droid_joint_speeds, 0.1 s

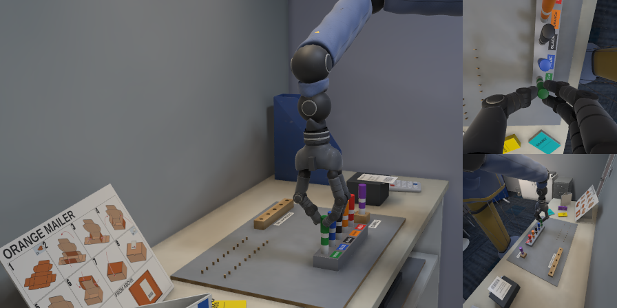R joints 97 41 -117 117 -67 0 0, 628 -202 132, -8 4 -100, -95 29 8, 6, tips 0 -13 175, 15 16 177, -15 15 177. Torso joints 872. Base. Camera 586 1161 603, 18 -96 -23, -98 -18 -3

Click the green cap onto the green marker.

[-0.02, -0.01, 0.00, -0.01, 0.01, -0.02, 0.00, 1.00, 0.000, -0.085, 0.040, 0.000, 0.076, 0.026, 0.000, 0.076, 0.026, 0.000, 0.000, 0.000, 0.00]
